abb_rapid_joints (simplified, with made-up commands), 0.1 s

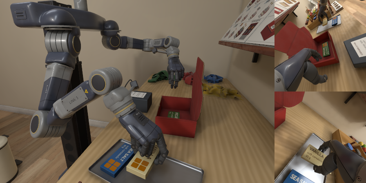R joints 78 32 -59 110 28 -86 6, 453 -377 64, 1 0 -100, 98 -21 1, 50, tips 15 13 124, 24 78 125, 7 78 125, -10 41 57, -21 40 52. L joints 48 83 -86 96 99 -61 -27, 479 99 135, 0 1 -100, -33 94 0, 59, tips 15 -10 124, 23 -84 125, 6 -84 125, -9 -41 66, -21 -39 60. Torso joints 532. Base. Camera 525 -714 378, -27 90 -34, 96 28 -1
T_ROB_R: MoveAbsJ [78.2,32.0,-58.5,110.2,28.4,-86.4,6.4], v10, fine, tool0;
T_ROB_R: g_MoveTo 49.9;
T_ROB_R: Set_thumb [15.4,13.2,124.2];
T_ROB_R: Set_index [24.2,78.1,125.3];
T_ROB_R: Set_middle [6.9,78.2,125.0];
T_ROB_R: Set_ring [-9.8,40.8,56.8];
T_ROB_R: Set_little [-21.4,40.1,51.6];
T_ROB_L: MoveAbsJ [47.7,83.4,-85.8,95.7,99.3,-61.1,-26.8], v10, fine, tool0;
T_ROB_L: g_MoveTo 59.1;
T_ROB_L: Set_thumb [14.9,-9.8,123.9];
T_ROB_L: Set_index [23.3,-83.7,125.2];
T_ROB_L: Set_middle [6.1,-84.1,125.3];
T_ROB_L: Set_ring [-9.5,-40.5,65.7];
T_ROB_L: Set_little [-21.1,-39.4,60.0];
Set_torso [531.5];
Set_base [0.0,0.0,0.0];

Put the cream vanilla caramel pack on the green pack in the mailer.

T_ROB_R: MoveAbsJ [70.3,39.9,-55.0,113.5,32.5,-93.9,14.0], v400, fine, tool0;
T_ROB_R: g_MoveTo 35.1;
T_ROB_R: Set_thumb [16.5,30.8,122.1];
T_ROB_R: Set_index [23.4,69.3,124.3];
T_ROB_R: Set_middle [6.5,69.2,123.0];
T_ROB_R: Set_ring [-9.9,41.9,56.2];
T_ROB_R: Set_little [-21.4,41.0,50.7];
T_ROB_L: MoveAbsJ [47.8,83.4,-85.7,95.7,99.3,-61.2,-26.9], v10, fine, tool0;
T_ROB_L: g_MoveTo 59.3;
T_ROB_L: Set_thumb [15.3,-10.4,124.0];
T_ROB_L: Set_index [23.3,-83.8,125.2];
T_ROB_L: Set_middle [6.8,-84.1,125.0];
T_ROB_L: Set_little [-20.9,-39.4,60.1];
